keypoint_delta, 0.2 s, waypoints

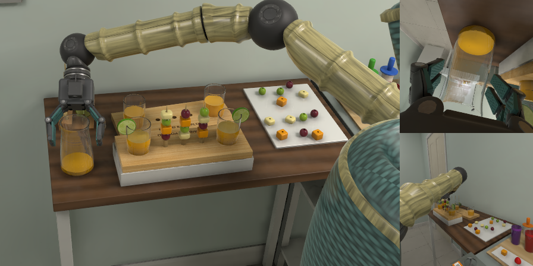R -230 865 1116, 8 58 -81, 100 -1 9, 96. Base. Camera 955, 4 59 80, 100 -7 0

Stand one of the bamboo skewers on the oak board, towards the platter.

R499476506500500501500500501 B500500500
